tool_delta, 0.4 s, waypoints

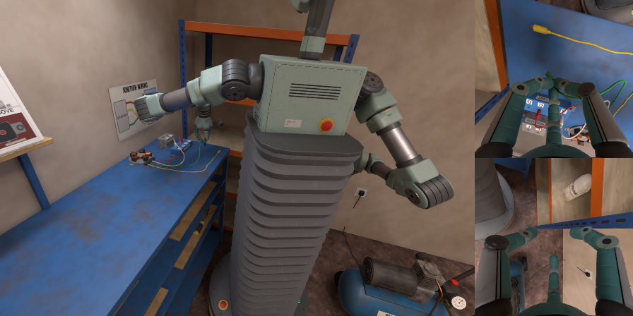R 518 590 907, -30 80 52, 68 -21 71, 59, tips 0 -38 146, 32 19 147, -32 19 147. L -139 489 1055, 1 99 15, 45 13 -88, 1, tips 0 8 146, 8 -4 144, -7 -5 146. Base. Camera 1427, 4 48 87, 100 -9 0

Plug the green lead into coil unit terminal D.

R500500500500501500501t500499501i500501500m499500500 L454393491480475541499t500496498i499501500m505503497 B500500500
